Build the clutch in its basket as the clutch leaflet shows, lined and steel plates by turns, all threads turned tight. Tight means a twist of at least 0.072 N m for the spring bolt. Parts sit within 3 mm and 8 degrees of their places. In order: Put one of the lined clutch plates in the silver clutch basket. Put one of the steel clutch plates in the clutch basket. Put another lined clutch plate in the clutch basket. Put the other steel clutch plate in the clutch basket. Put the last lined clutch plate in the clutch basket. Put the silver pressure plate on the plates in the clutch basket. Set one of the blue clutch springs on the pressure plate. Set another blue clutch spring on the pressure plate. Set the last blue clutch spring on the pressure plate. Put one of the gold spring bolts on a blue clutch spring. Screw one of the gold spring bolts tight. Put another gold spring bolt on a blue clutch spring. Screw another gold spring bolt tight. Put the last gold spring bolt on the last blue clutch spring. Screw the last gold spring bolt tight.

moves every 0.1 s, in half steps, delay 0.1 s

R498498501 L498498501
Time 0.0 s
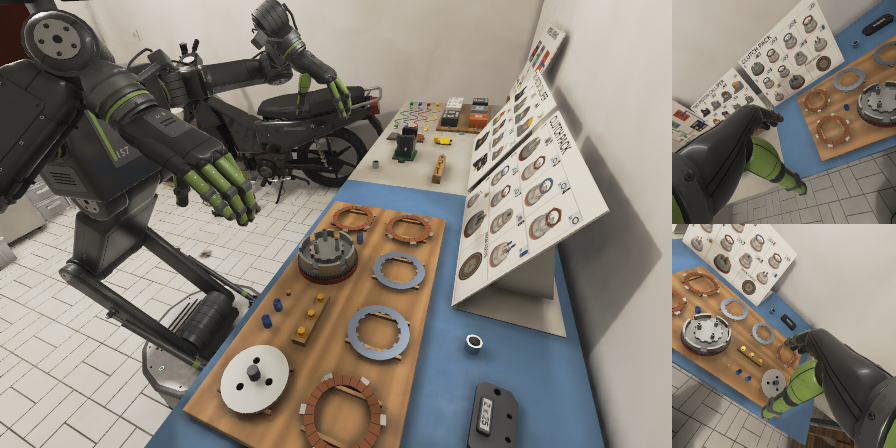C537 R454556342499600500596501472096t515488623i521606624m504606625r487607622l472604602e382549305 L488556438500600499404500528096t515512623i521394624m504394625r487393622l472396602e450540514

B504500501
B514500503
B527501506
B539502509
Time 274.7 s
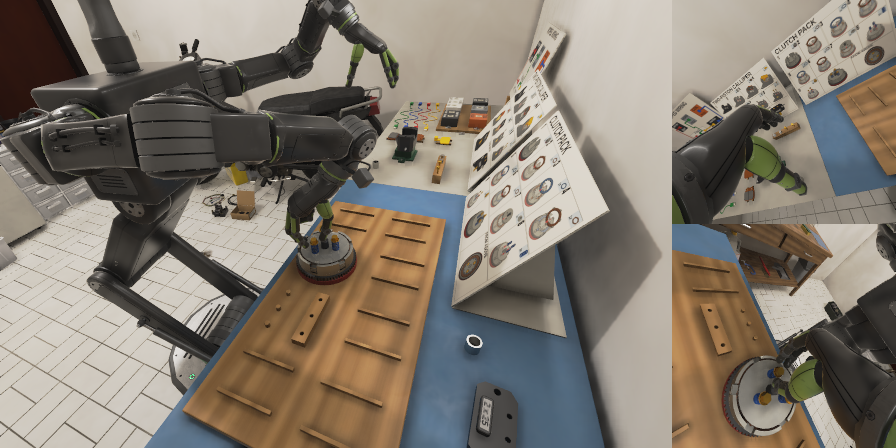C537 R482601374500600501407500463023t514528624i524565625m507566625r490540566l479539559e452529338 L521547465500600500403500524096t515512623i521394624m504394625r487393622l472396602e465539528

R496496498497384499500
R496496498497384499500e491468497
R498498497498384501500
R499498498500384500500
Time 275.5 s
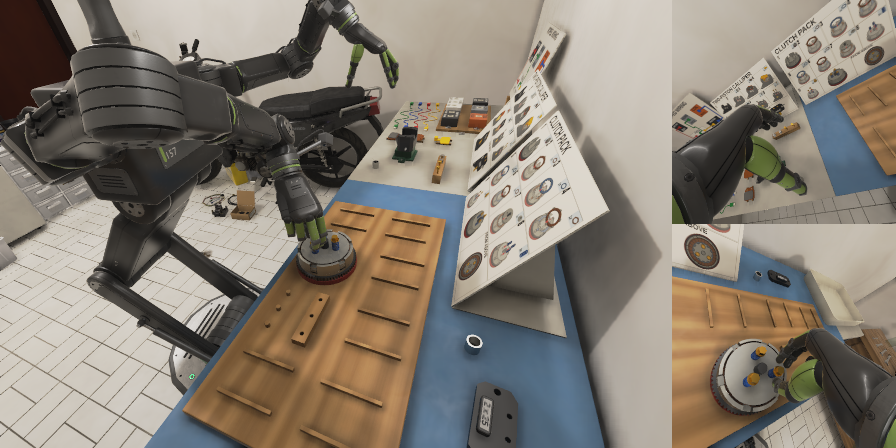C537 R481601373500600500553500415023t514528624i524565625m507566625r490540566l479539559e445517331 L521547465500600499403500524096t515512623i521394624m504394625r487393622l472396602e465539528

R498498497500384500500
R498498497500384500500
R499498496500386500500e424498433
R501496497501414497500
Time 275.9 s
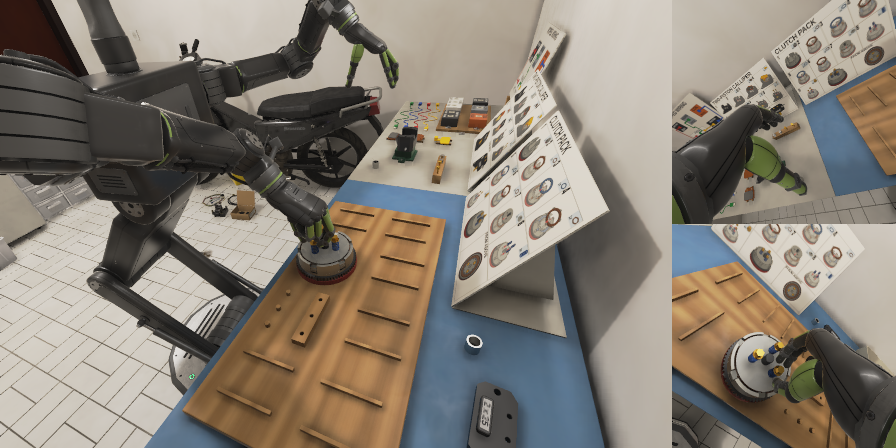C537 R481601373499600500599501486023t514528624i524565625m507566625r490540566l479539559e430516313 L521547465500600499403500524096t515512623i521394624m504394625r487393622l472396602e465539528

R501496497501460497500
R502498499502490499500
hold
hold
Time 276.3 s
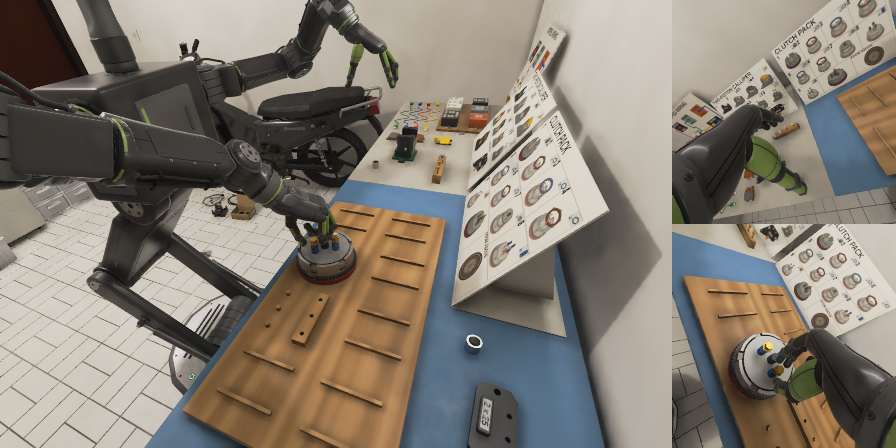C537 R481600373500600500597500525023t514528624i524565625m507566625r490540566l479539559e423515308 L521547465500600500403500523096t515512623i521394624m504394625r487393622l472396602e465539528

Rt501503501i500495500m500495500
hold
Rt500504500i500494500m500495500
Rt500505500i500494500m500495500
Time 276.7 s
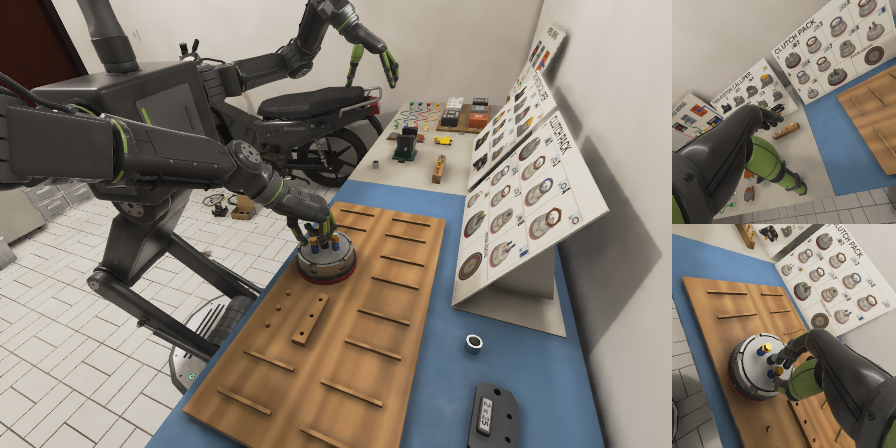C537 R481601373500600500597500525017t515530625i524562626m507562625r490540566l479539559e423516308 L521547465500600500403500524096t515512623i521394624m504394625r487393622l472396602e465539528

Rt500505500i500494500m500495500
Rt500505500m500495500
Ri500500499m500497500
Rt501508497i499495498m499497498r500501499
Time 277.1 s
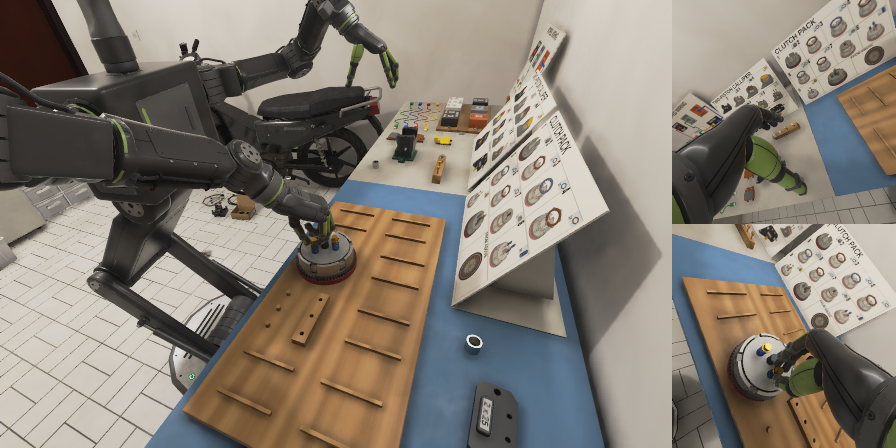C537 R482600373500600500597500525008t515534625i524557626m507556626r490540566l479539559e423516308 L521547465500600500403500523096t515512623i521394624m504394625r487393622l472396602e465539528

Rt502516494i498491496m499494496r500500497l500500497
Rl501500497
R497498499500524500500i498490497m500493497r500500497
R497498499500568500500r500500497l501501498e541508528
